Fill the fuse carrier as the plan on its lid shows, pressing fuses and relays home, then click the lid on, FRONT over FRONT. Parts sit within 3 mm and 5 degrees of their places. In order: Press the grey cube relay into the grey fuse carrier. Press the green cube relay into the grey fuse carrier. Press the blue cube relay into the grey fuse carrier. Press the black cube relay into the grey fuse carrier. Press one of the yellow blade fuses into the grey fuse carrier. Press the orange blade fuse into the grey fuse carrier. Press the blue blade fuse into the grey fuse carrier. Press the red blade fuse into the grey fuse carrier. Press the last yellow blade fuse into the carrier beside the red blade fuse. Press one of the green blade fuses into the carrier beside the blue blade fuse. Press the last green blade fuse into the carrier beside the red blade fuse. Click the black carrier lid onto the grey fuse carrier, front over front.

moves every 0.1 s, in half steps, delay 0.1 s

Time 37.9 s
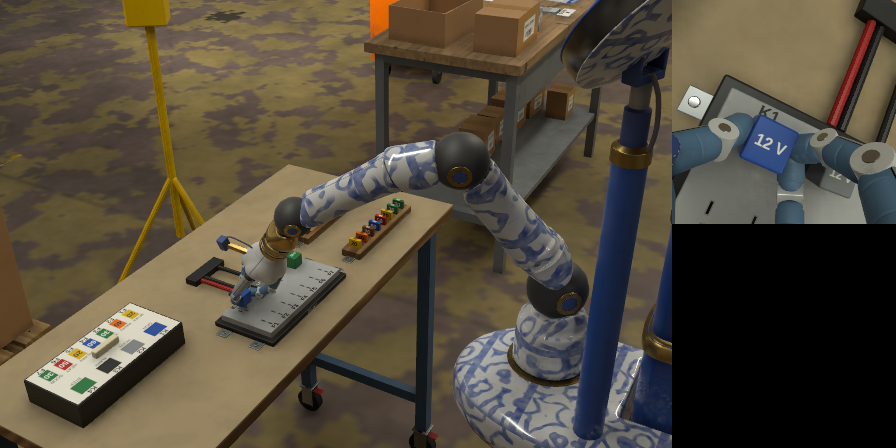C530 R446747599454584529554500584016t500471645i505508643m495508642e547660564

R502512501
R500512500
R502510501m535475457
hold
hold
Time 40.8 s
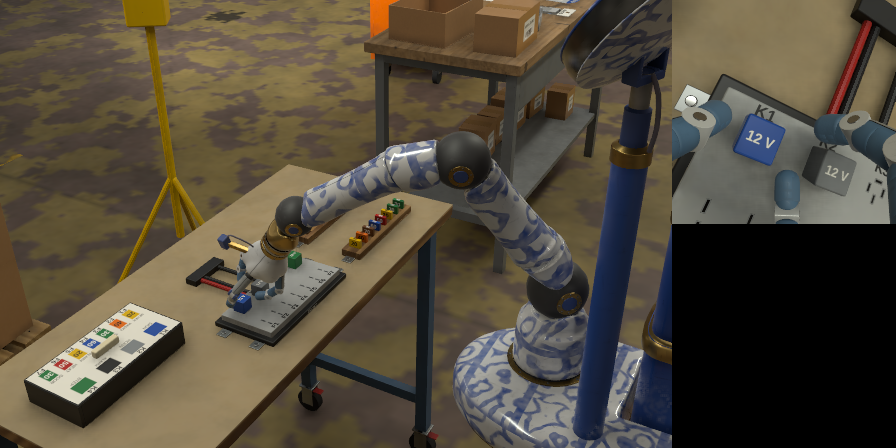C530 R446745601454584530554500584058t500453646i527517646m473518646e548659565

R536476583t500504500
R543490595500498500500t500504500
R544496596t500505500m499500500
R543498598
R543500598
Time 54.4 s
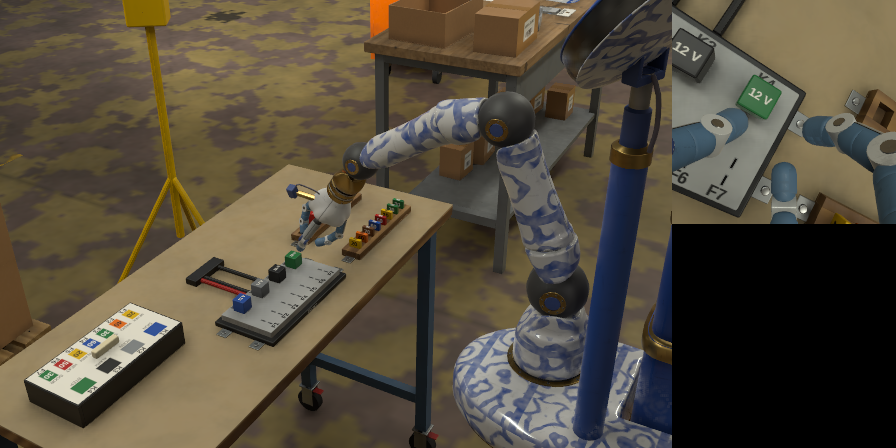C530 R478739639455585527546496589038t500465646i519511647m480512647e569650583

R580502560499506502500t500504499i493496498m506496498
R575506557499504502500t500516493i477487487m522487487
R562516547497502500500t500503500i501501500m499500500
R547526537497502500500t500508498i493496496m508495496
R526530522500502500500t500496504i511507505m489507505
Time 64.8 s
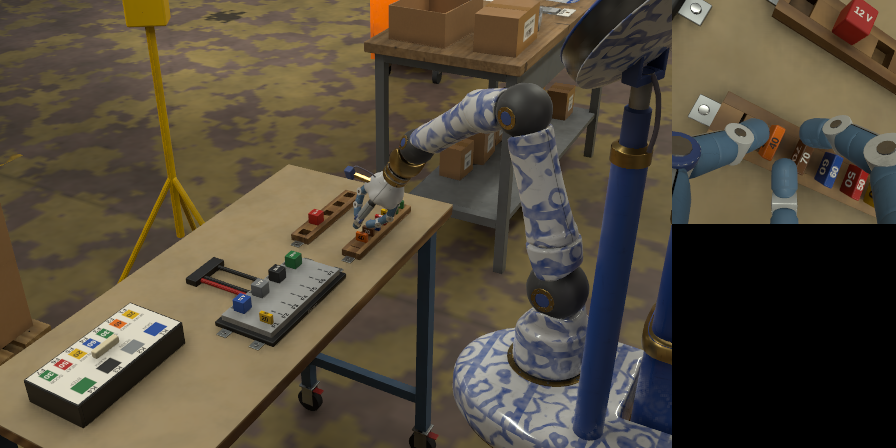C530 R507744664453584527551500586024t500480646i517510646m483510647e577649590

hold
hold
hold
hold
R500510500
R501522498500502500500
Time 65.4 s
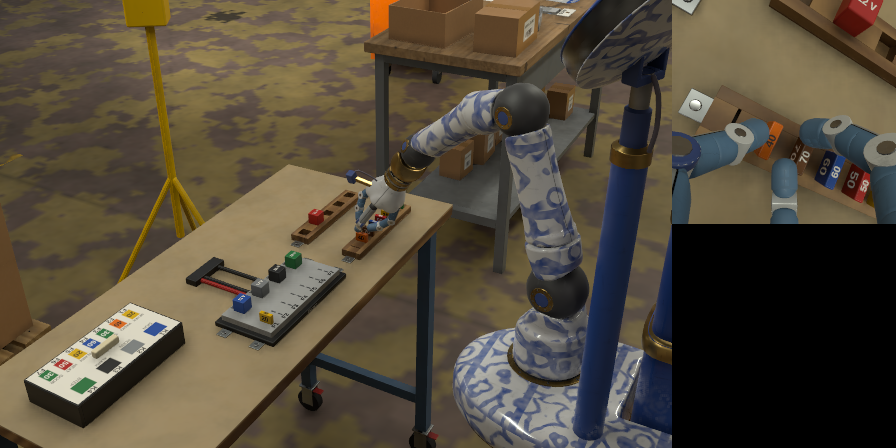C530 R507746665454584528551500586024t500480646i517510646m483510647e576650591

R500526497
R500522500t500502500i498499500m502498500
R500516500t500505500i496497500m504497500
R500508500
R500504500t500505500i496497500m505498500
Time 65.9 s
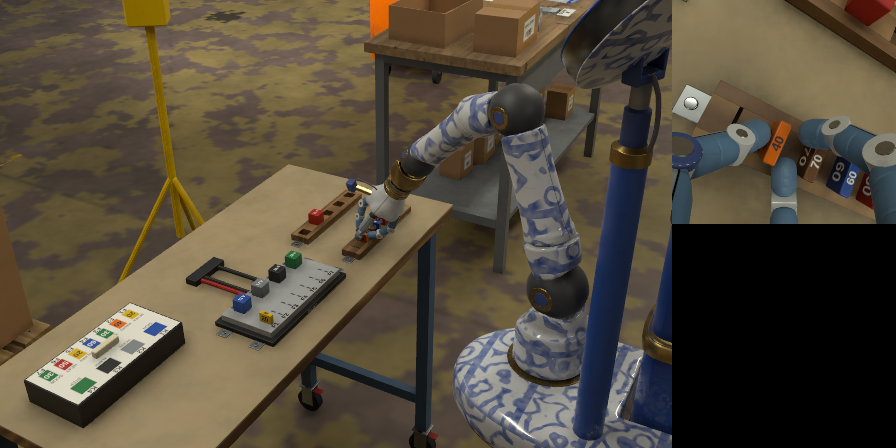C530 R507752665454584528552500585022t500481646i517510646m484509647e574651593

R500504500t500505500i496498500m505498500
R500504500t500499500i499500500m505497500
R500504500t500508496i490494494m509493494
R500504500t500524485i471482477m527482477
Rt500537471i460476457m538476456
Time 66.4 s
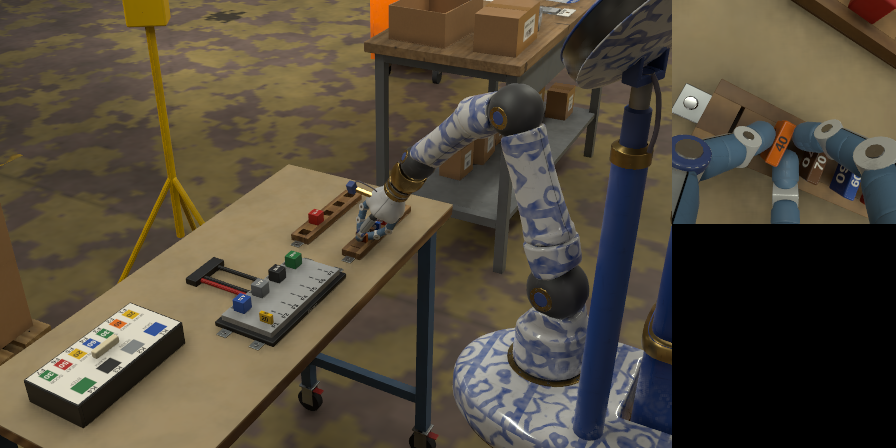C530 R507753665454584528552500585011t500485647i512508646m491507647e574651594

R500502500t500540465i464476456m537476453
Rt500539467i465476455m538476452
R500500500t500538469
R500496500
R500482500
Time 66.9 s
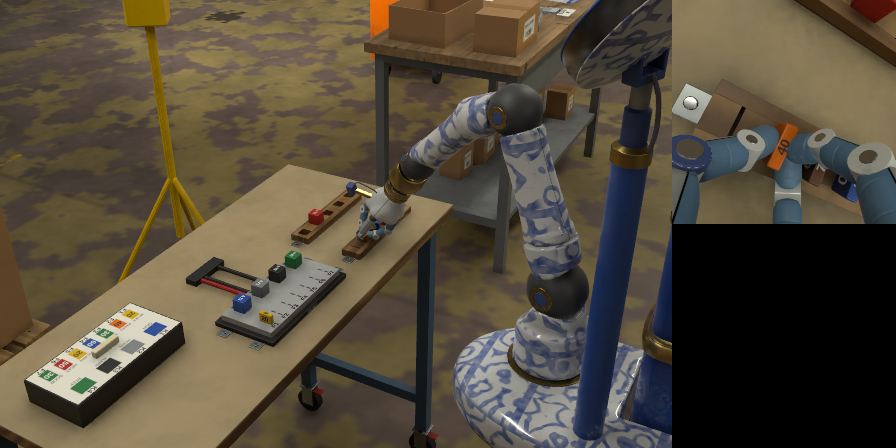C530 R507753664454584528552500585003t500488645i504507642m495506644e574651594

R498466499
R492452487
R483448473
R467458449
R454472430
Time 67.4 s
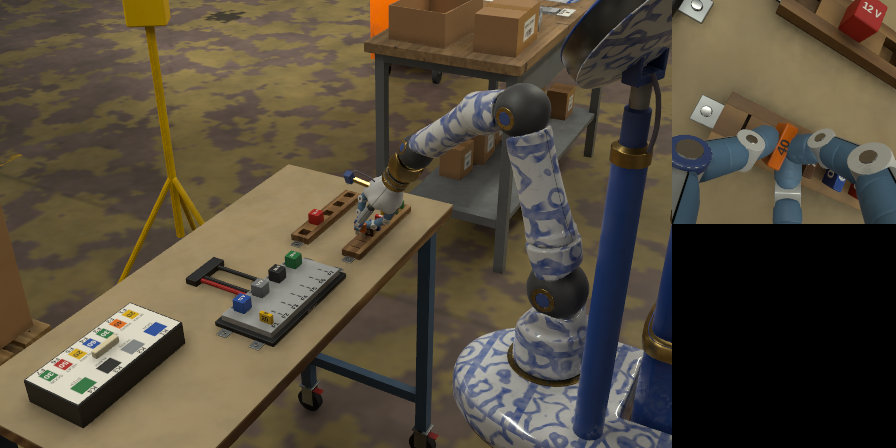C530 R506744662454584528552500585003t500488645i504507642m495506644e576649588

R448486418
R447496413
R446500411500498500500
R444500413
R444500413
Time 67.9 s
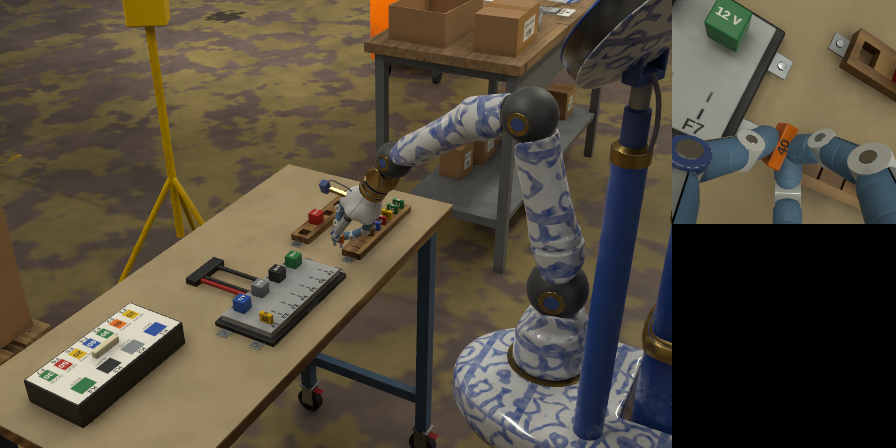C530 R494741643454584528552500585003t500488645i504507642m495506644e577647580

R446500411
R446500411
R447500413500500500500
R446500414
R446500414
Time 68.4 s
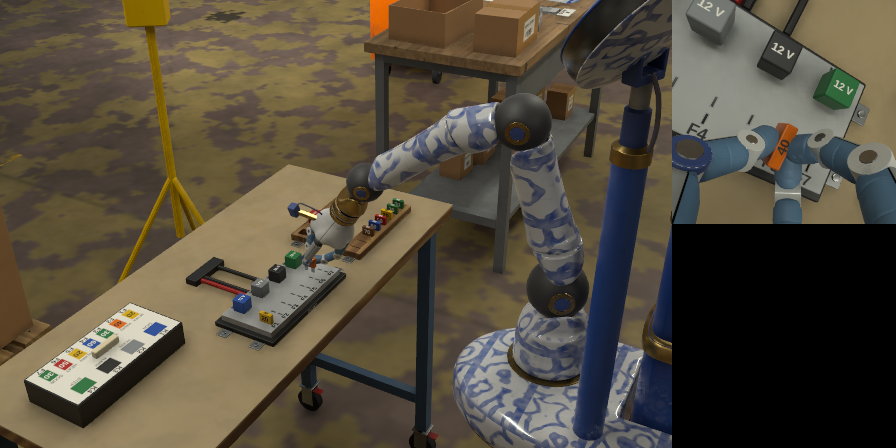C530 R478741618454584529551499586003t500488645i504507642m495506644e573648574

R448502418
R453506424
R461512437e470510483
R472520453e474510488
R486524475
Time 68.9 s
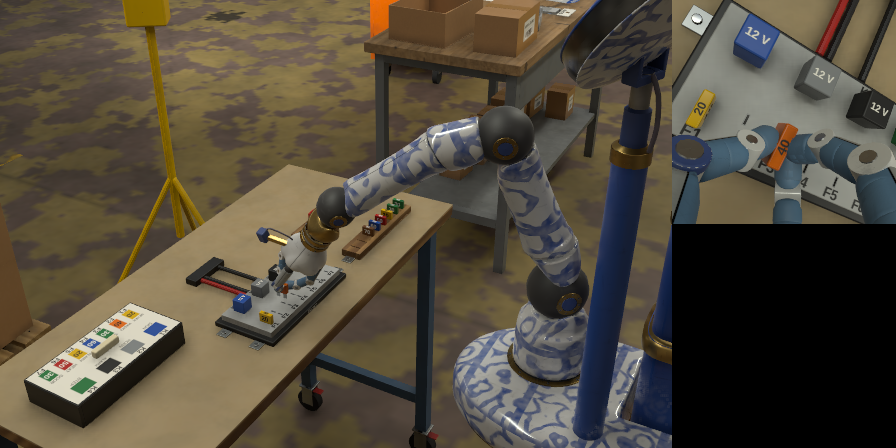C530 R464742597454584529552499586003t500488645i504507642m495506644e564651567

R495522489
R500514500
hold
hold
hold
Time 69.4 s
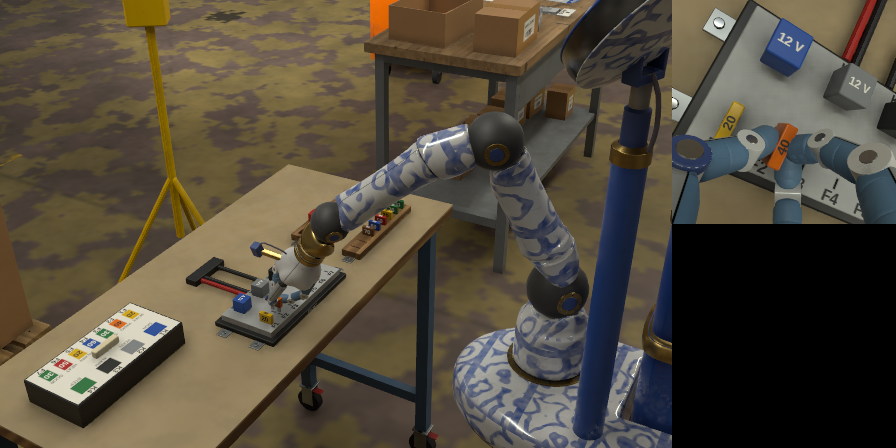C530 R462746594454584529551499586003t500488645i504507642m495506644e561652566

R500500500504500498500
R500500500505498496500
R501502498
R501504498501500498500
R500506500
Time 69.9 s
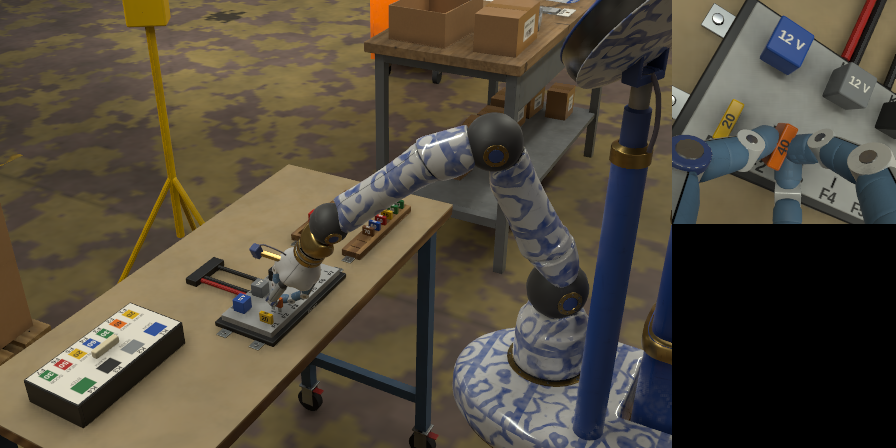C530 R463747594455584530551496586003t500488645i504507642m495506644e560652565

R500510500
R502512501
R500512500
R500510500
hold
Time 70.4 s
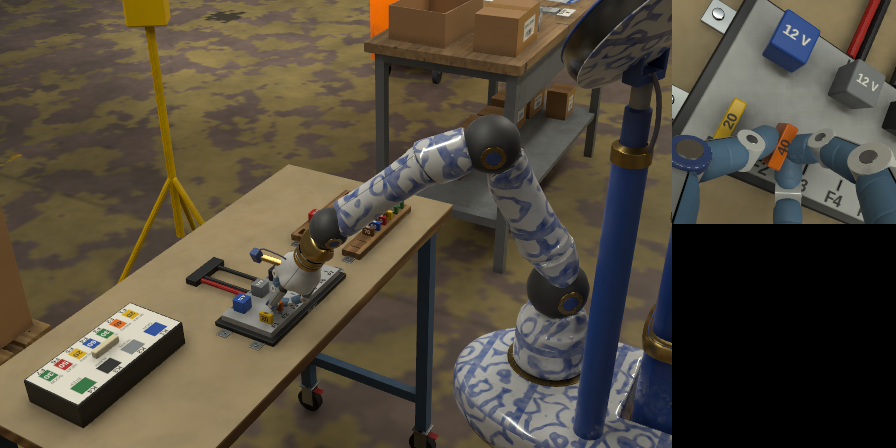C530 R463749593455584531551496586003t500488645i504507642m495506644e559653565

hold
R502516501
R502526501
R499530502
R499534502m537475453
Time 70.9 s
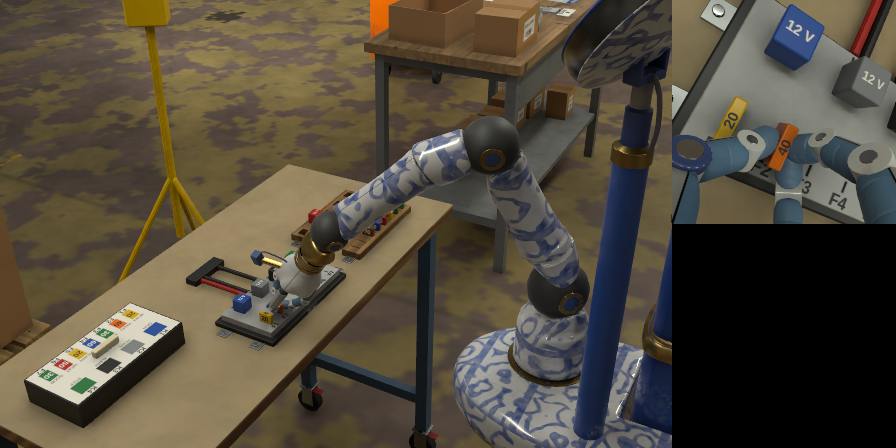C530 R463750593455584531551496586003t500489644i504507642m495507643e558653564

R499530502
R502524501i465475456
R502510501
R502498501
R502496501
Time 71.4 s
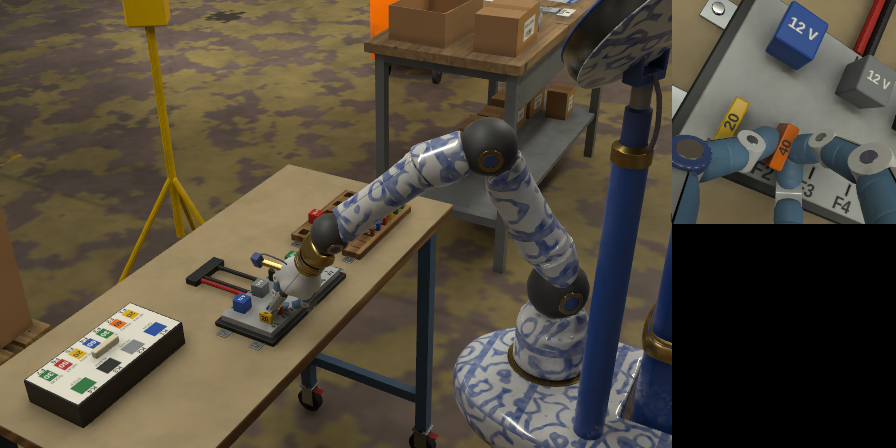C530 R462751593455584531551496586003t500489644i504507642m495507643e558654564

R502496501
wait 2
R502498501t500521487i479485481m523484480
R502500501t500501500i499500500m501500500
Rt500499500i501500500m499500500
R500500500t500499500i501501500m499501500
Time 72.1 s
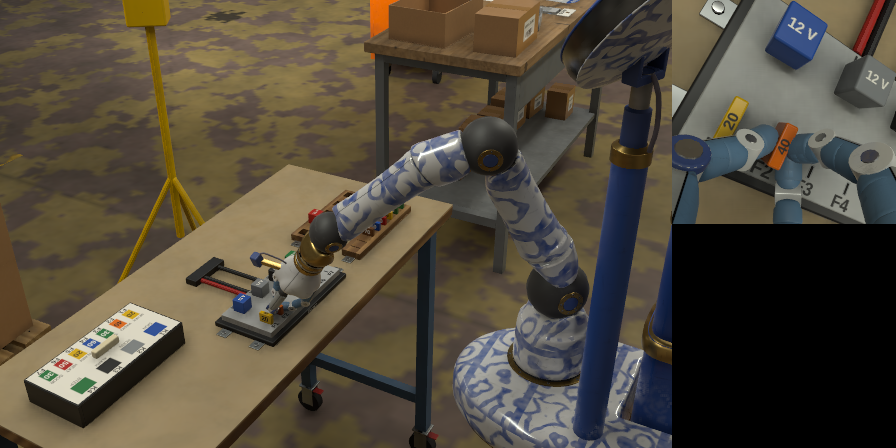C530 R463751593455584530551496586006t500487645i505508643m494507644e558654564

Rt500499499i501500499m499500499
R500496500t500498499i501500499m499501499
R500484500t500498499i502501499m499501499
R500468503t500498499
R508460516t500499500i503501501m498501500
R519460531t500500501i504501502m496501501
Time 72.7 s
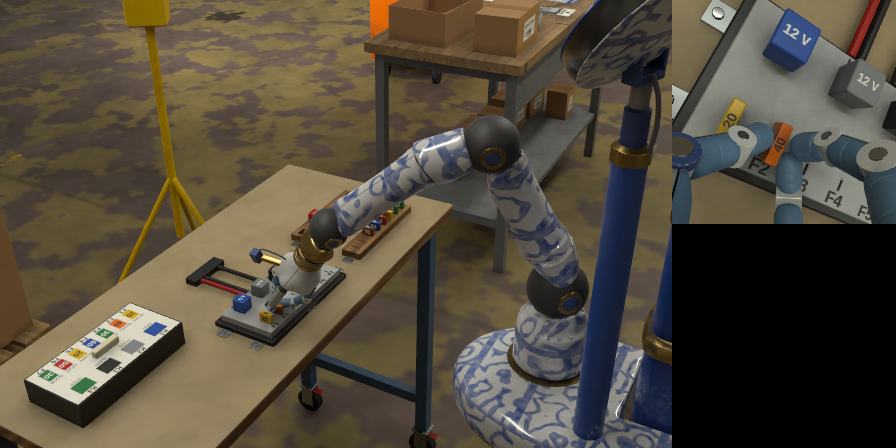C530 R463749593456584531551496586011t500484644i507509642m491509644e560653565

R535468555t500499502i506500503m494501502
R547480576t500498502i506500503m494500502
R553492587499500502500i506500502m495500502
R554498589t500498500
R554500589t500499500
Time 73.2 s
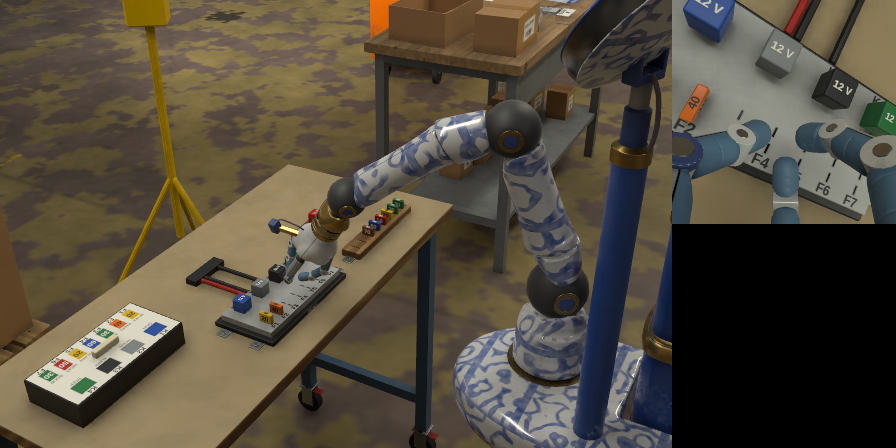C530 R472741609455584530551497586020t500481646i514510646m485510646e569649571

R554498589500500500500t500499500
R554500589m499500500
R554500589499500502500
R556500590i501500500
R556500590
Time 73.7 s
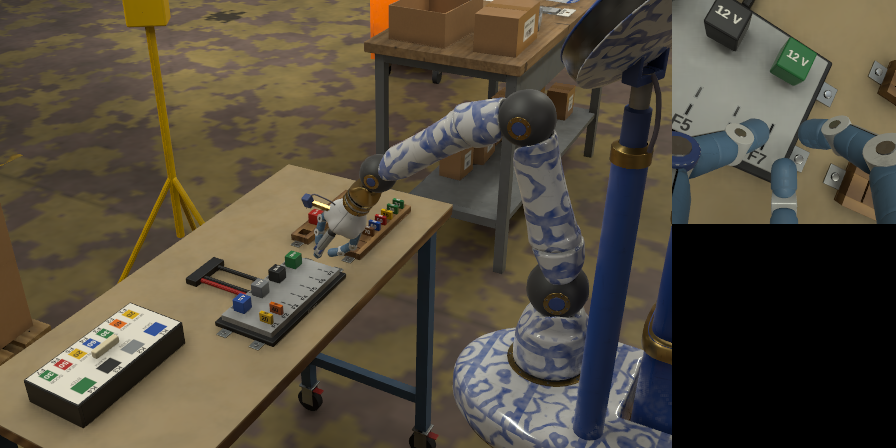C530 R487741632454584529551498586023t500480646i517510646m483510646e576647578

R554500589500500500500
R553500590
R554500589500500500500
R554500589
R554502586500500500500
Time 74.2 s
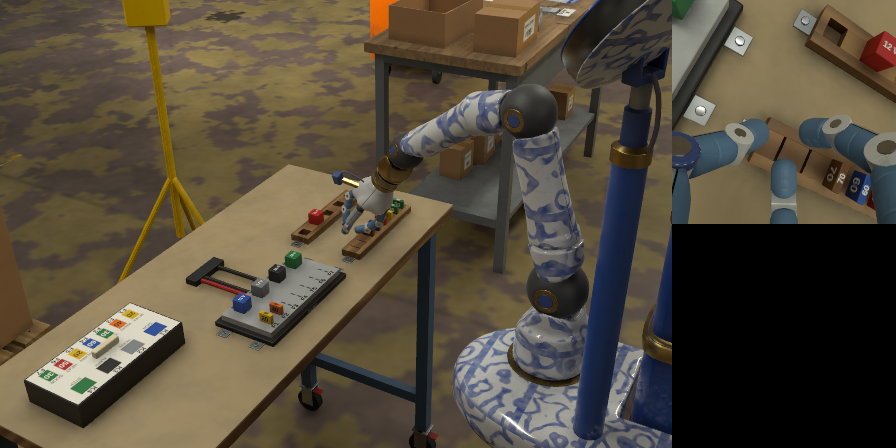C530 R502741656453584528551499586024t500480646i517510646m483510646e578648585

R550504581
R542510568499500502500
R533518553
R520524534
R509522514
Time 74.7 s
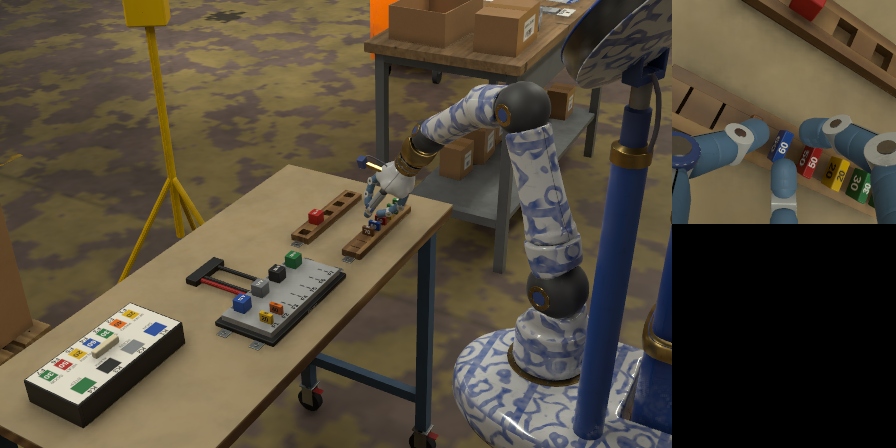C530 R514743675453584527551501586024t500480646i517510646m483510646e577651596

R503514502
R502506501
hold
hold
R498510499500502500500
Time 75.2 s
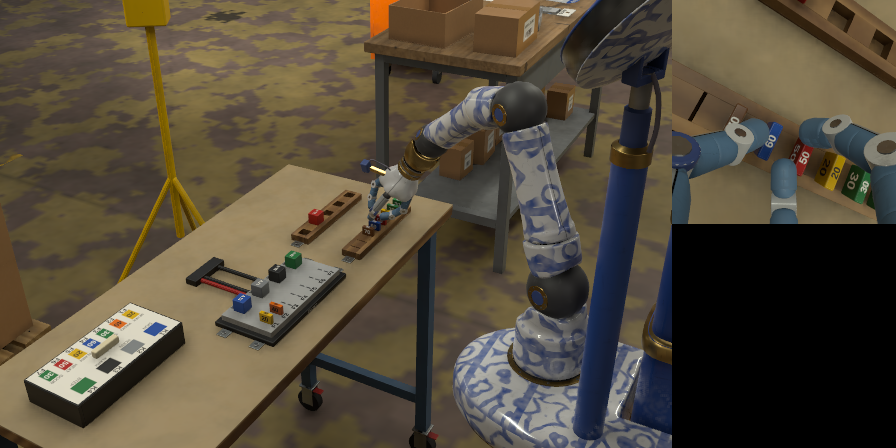C530 R515746678453584528551500586024t500480646i517510646m483510646e576652598

R500522500
R500526500
R501524498t500502500i498499500m502499500
R501516498t500504500i497498500m504498500
R500508500i497498500
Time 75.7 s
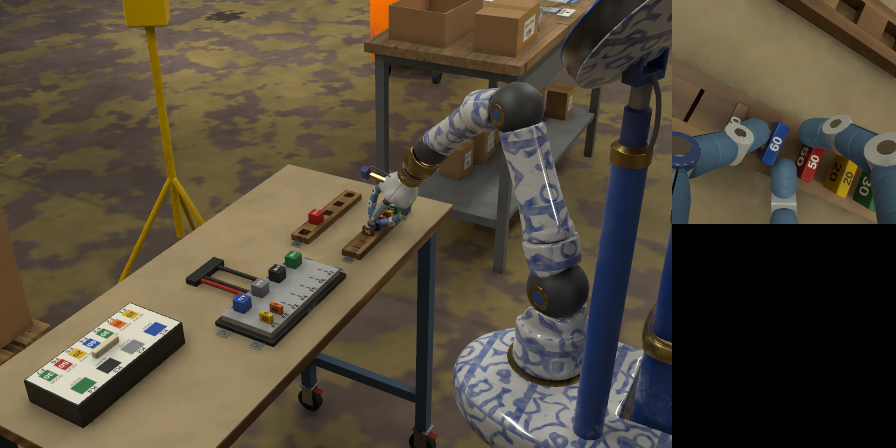C530 R515751678453584528551500586024t500480646i517510646m483510646e576653600

Rt500504500i496498500m504498500
R500502500t500504500i496498500m504498500
R500504500t500504500m504498500
R500504500t500501500i500499500m500499500
R500504500t500516491i481488487m519488487
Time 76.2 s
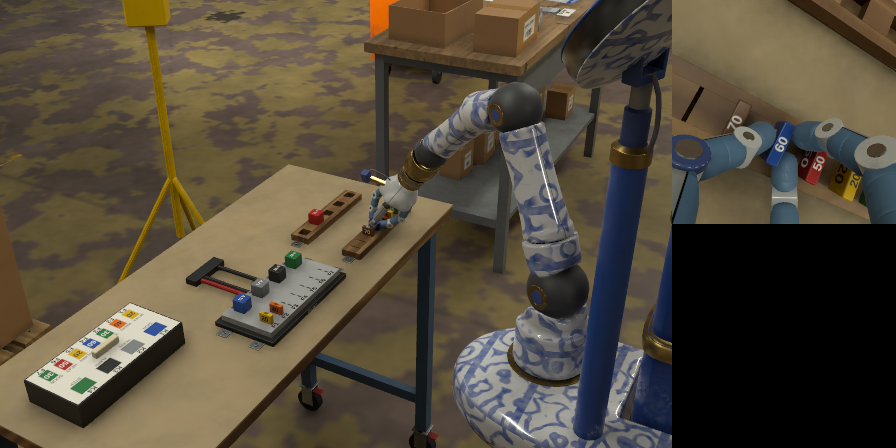C530 R515753677453584528552500586014t500485647i513508647m488508647e575653601

R500504500t500531478i465479467m534479467
Rt500540466i458475450m541475449
Rt500538468i464476455m537476453
Ri464476456
R500496500
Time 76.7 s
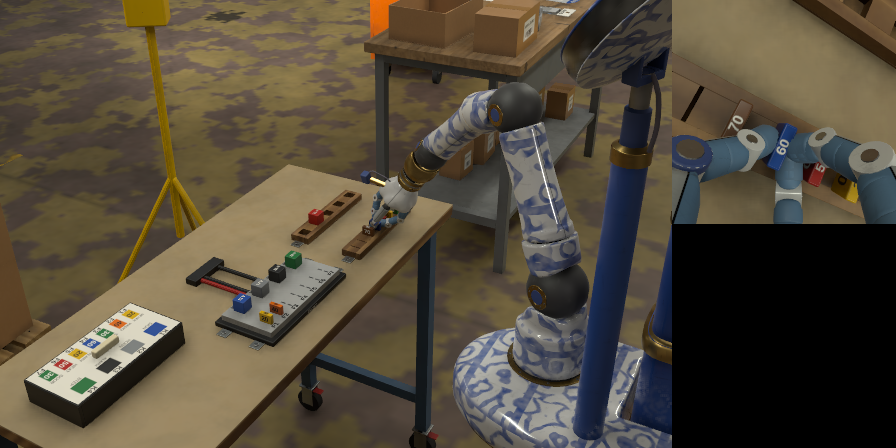C530 R515753677453584528551500586003t500488645i505507642m495507643e575653601

R500480500
R498464496
R487456481
R474458461
R460470436501500498500
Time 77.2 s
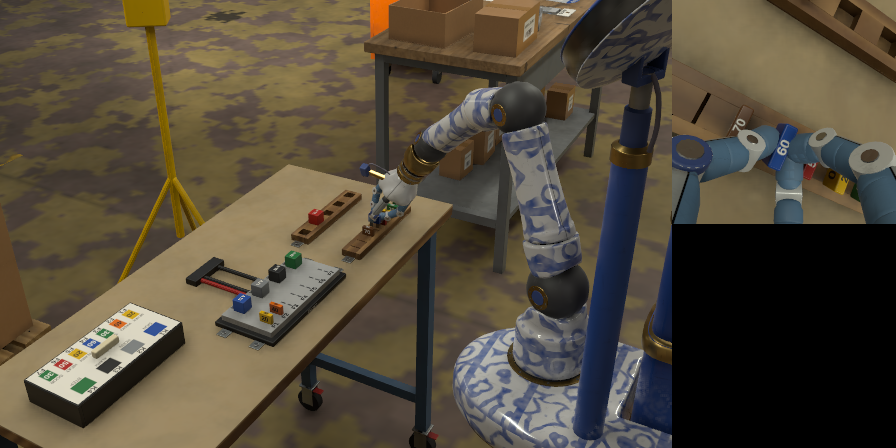C530 R515748677453584528552500586003t500489645i505507642m495507643e576651597

R448482418
R442494406
R442498406
R442500406
R442500406500498500500
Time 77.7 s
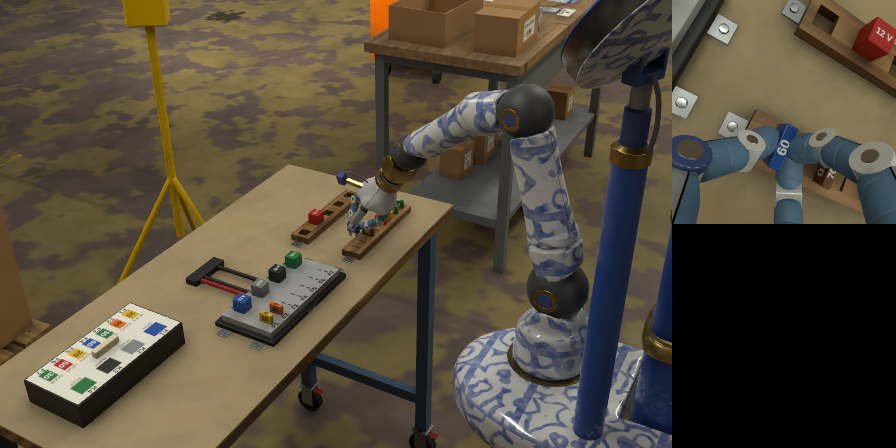C530 R501743655454584529552499586003t500489645i505507642m495507643e577648585

R442500406
R442498406
R441498408500500500500
R441500408
R444500410
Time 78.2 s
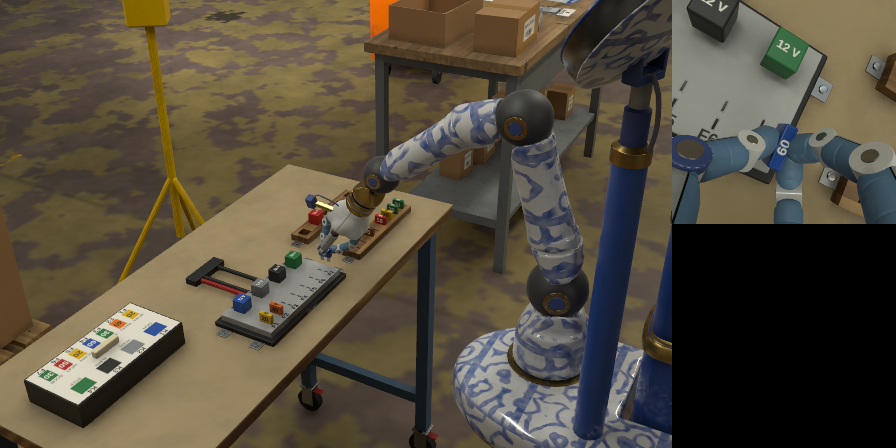C530 R487743633454584529551499586003t500489645i505507642m495507643e574648577

R451502418500500500500
R459504434
R467508449
R481514469
R492516484
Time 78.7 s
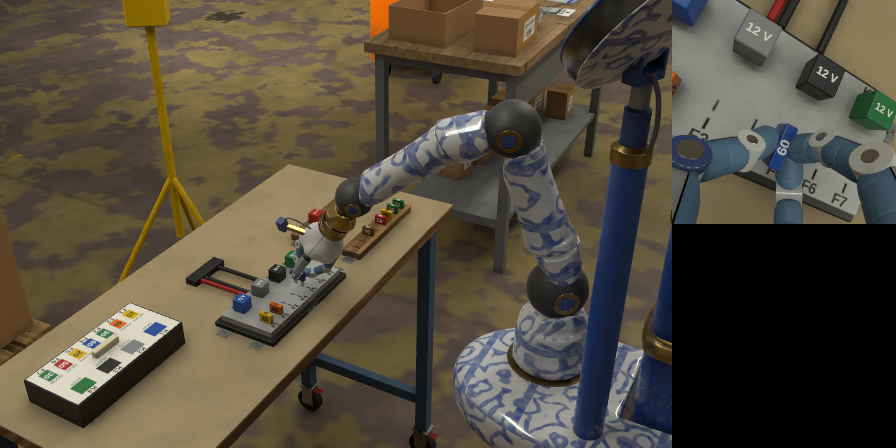C530 R473744611454584530551498586003t500489645i505507642m495507643e568649570

R498512496
hold
R500500500
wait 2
R501504498
R501508498
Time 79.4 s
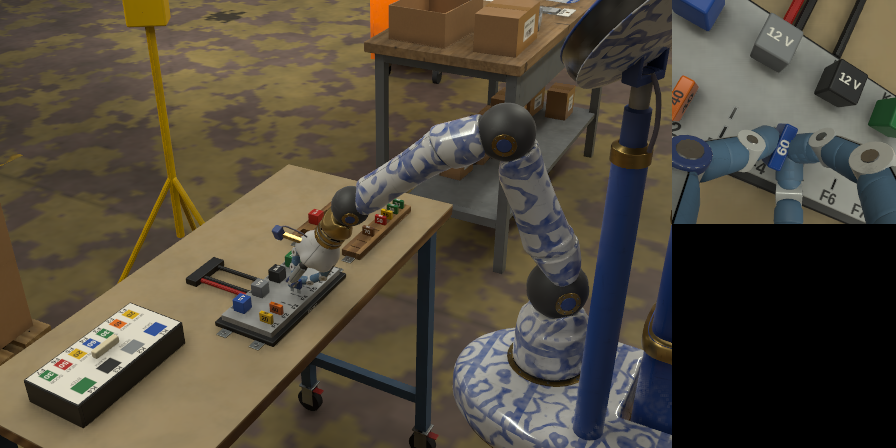C530 R471746609454584529551498586003t500489645i505507642m495507643e566650569

R501510498
R500510500
R500512500
R500512500
R500510500t500536470
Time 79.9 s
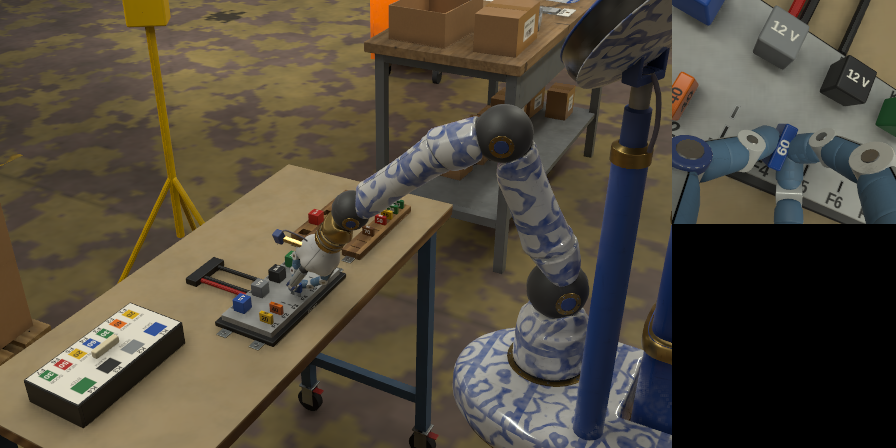C530 R471749608454584529551498586003t500489644i505507642m495507643e565650569

hold
hold
hold
R500514500
R500524500
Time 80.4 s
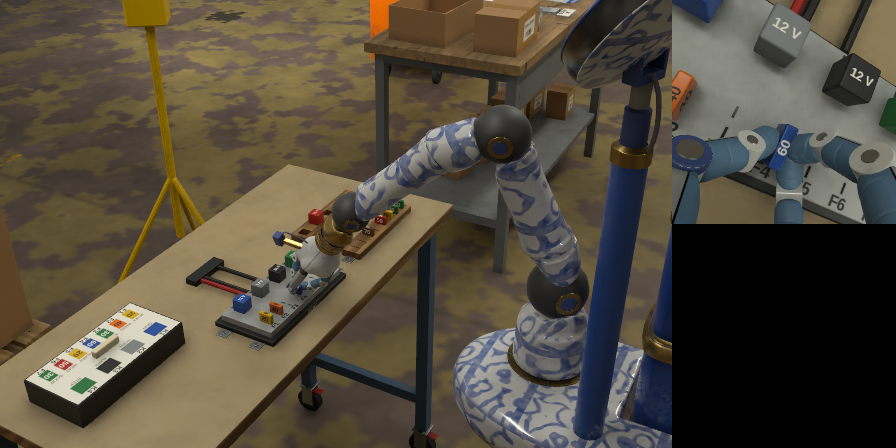C530 R471750608454584529551498586003t500489644i505507642m495507643e564651569

R501530498
R500534500m536474454
R502528501
R502524501
R500512500
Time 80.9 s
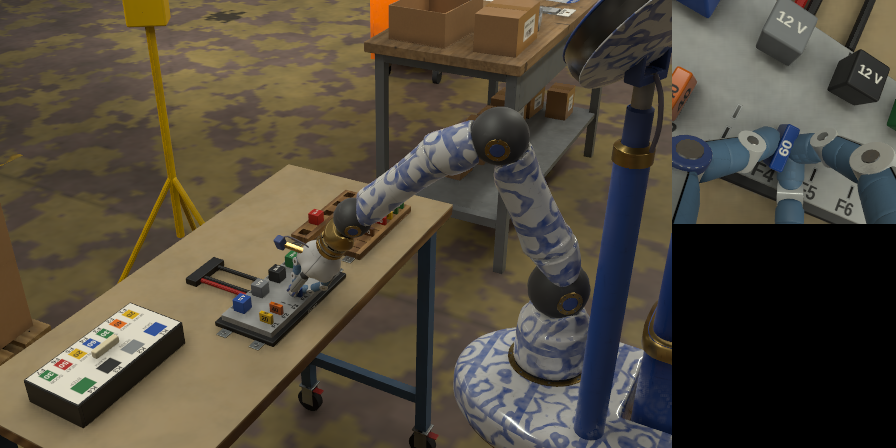C530 R471752608452583530551498586003t500489644i505508642m496508643e562651568

R500498500
R502496501
hold
hold
Rt500520488i479484482m523484481
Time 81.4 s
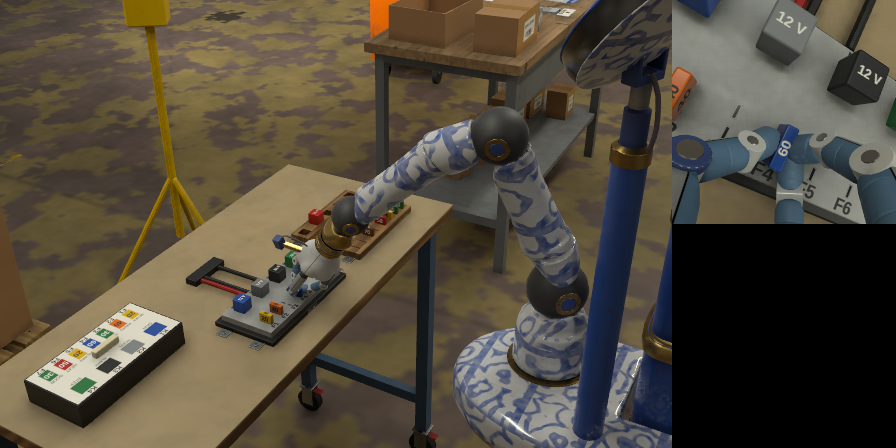C530 R471751608454584529551498586003t500489644i504508642m495507643e563651569

R500500500t500501500i499500500m501500500
Rt500499500i501500500m499500500
R500500500t500499500i501501500m499501500
Rt500499499i501500499m499500499
R500496500t500498499i501500499m499500499
R500484500t500498499i501500499m499500499
R500468503
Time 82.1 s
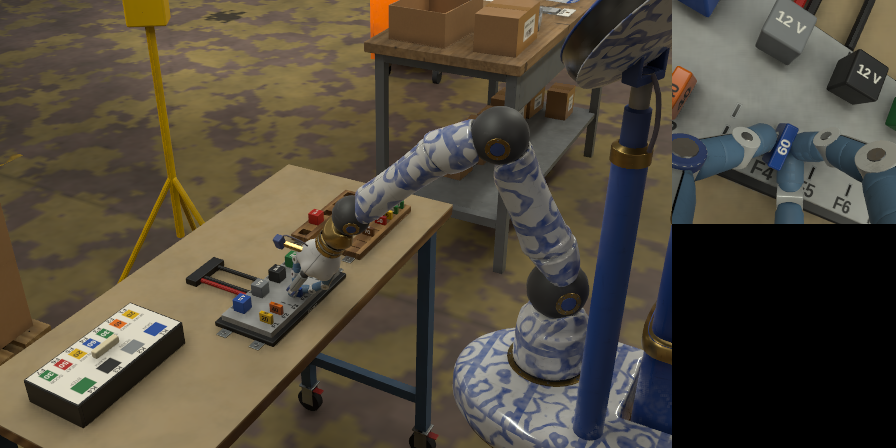C530 R472751608454584529551498586010t500485645i507510643m492509644e563651569

R509458514t500500499
R521458532t500500501i502501501m497501501
R535468557t500498502i506501503m494501502
R547482576t500497502i507501503m493501502
R553492587t500497502i507500503m494500502
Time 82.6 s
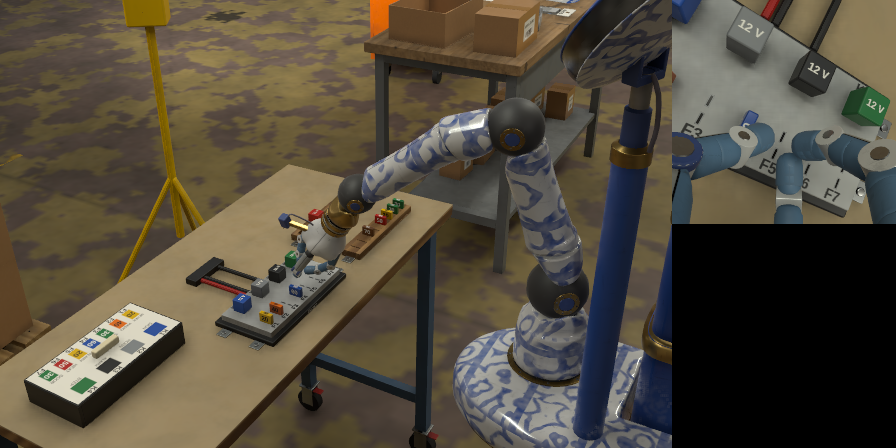C530 R476742615454584529551498586013t500484645i509510643m490510644e571648572

R556498590t500497501i505500502m496500502
R555500591m497500501
R556500590
R556500590500500500500i501500500
R556500590
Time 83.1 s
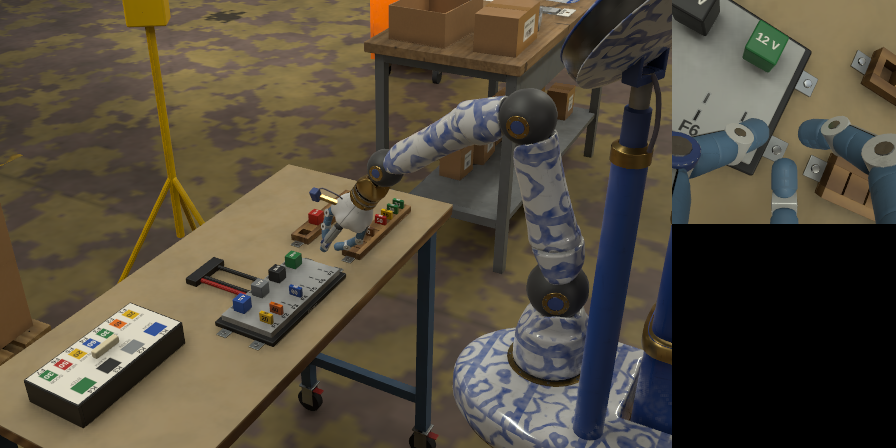C530 R490741638453584529551499586023t500480646i516510647m483510646e577647579

R555500591
R556500590500500500500
R556500590
R554502589
R553502587500500500500
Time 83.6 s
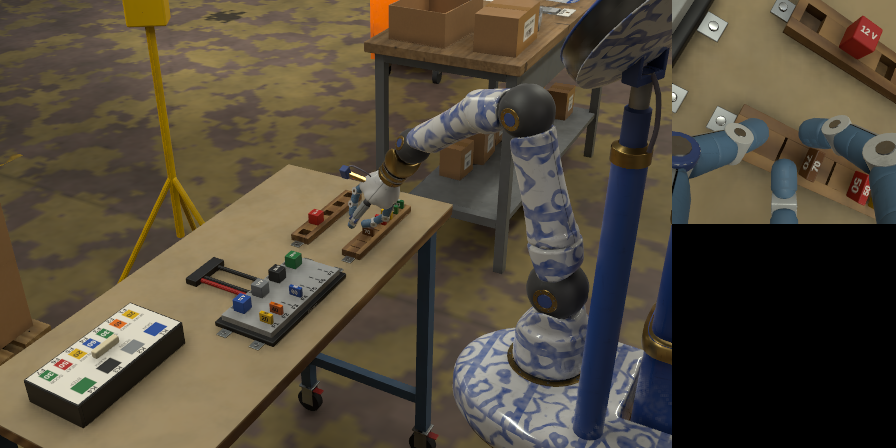C530 R504741660453584528551500586024t500480646i517510646m483510646e577648587

R552504582
R544510569
R535516555
R520522534
R510524517
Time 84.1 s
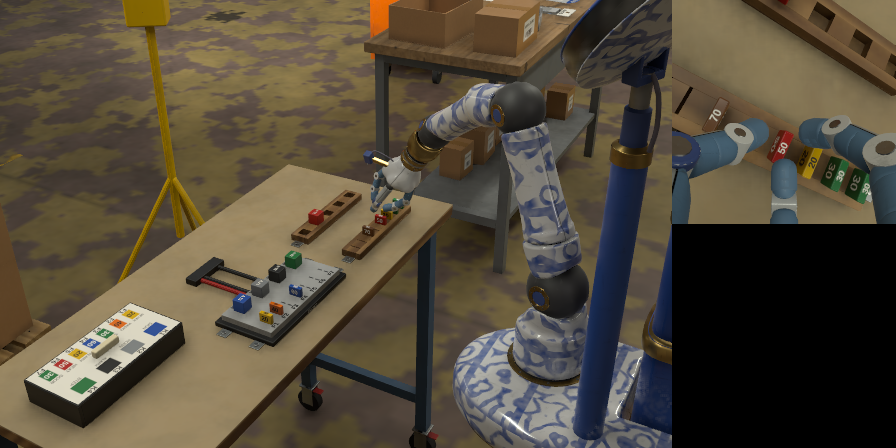C530 R517742681453584528551500586024t500480646i517510646m483510646e576652598

R504516505502502501500
hold
R501500498500500500500
hold
hold
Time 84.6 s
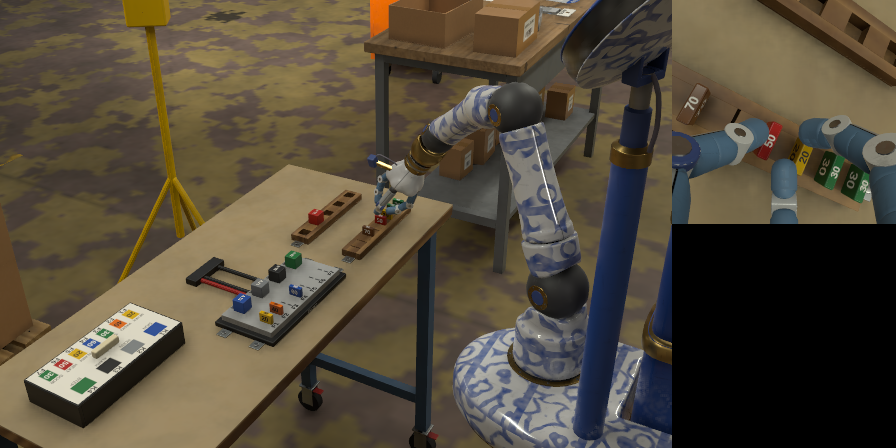C530 R519746684453583528551500586024t500480646i517510646m483510646e575653601

R498512499500502500500
R498522499
R500526500500502500500
R500524500t500503500i498499500m502499500
R500518500t500505500i496498500m504498500
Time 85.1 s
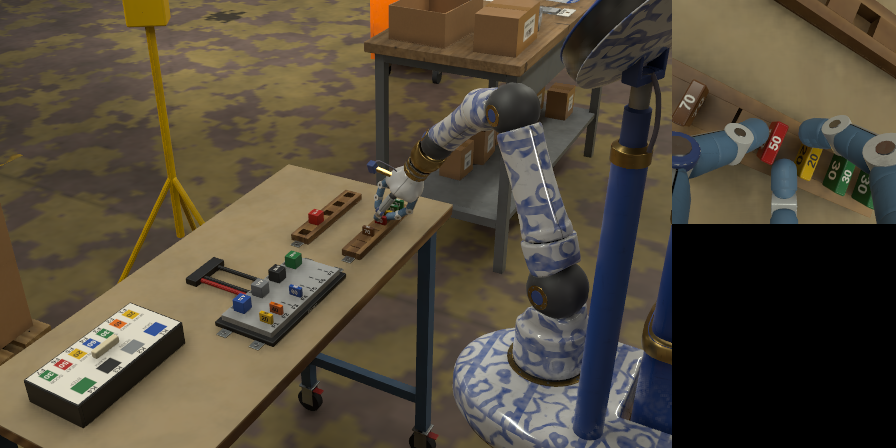C530 R519750684453583529552500585024t500480646i517510646m483510646e575654602

hold
R500504500t500505500i496497500m504498500
Rt500505500i496497500m504498500
R500504500t500499500i496497500m504497500
Rt500499499i500500499
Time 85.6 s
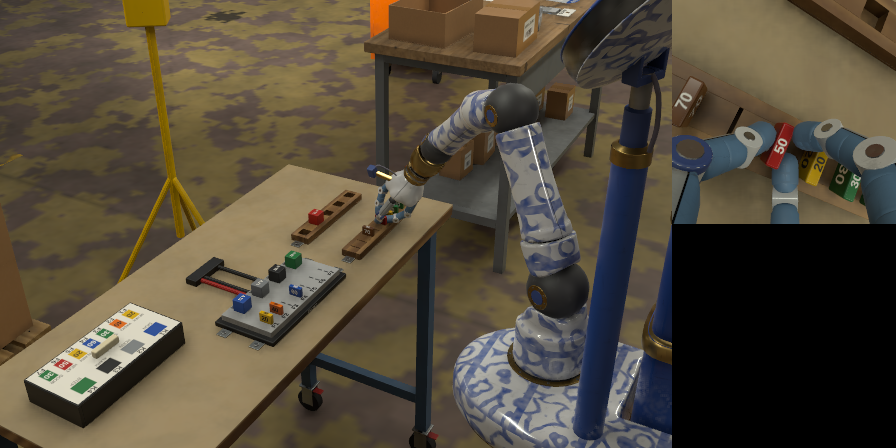C530 R519753684453583529552500585013t500485647i513508647m488508647e574654604

R500504500t500499499i501500499m504497500
R500504500m504497500
Ri499499500m500499500
Rt500518491i479488487m518488486
Rt500532478i463478466m533479466
